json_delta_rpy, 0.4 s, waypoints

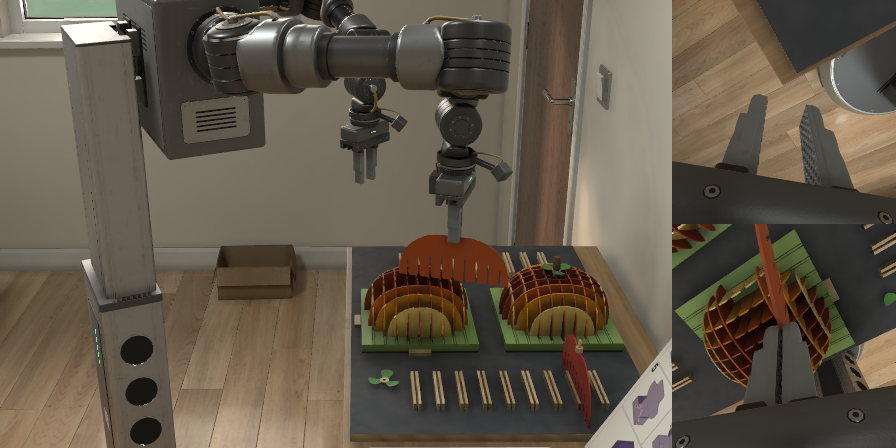R 419 -342 229, 0 0 -100, -67 -74 0, 1. L 453 114 185, 0 0 -100, -92 -40 0, 26. Base. Camera -353 -1663 888, 35 85 -39, 92 -39 -2

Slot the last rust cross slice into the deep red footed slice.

{"right": {"position": {"x": -31.6, "y": 58.6, "z": -4.1}, "rotation": {"roll": 0.4, "pitch": 0.4, "yaw": 16.6}, "grip": 0.00}, "left": {"position": {"x": 0.2, "y": 0.4, "z": -0.1}, "rotation": {"roll": 0.1, "pitch": 0.2, "yaw": -0.1}}, "base": {"forward": -0.1, "left": 0.0, "turn_left": 0.0}}
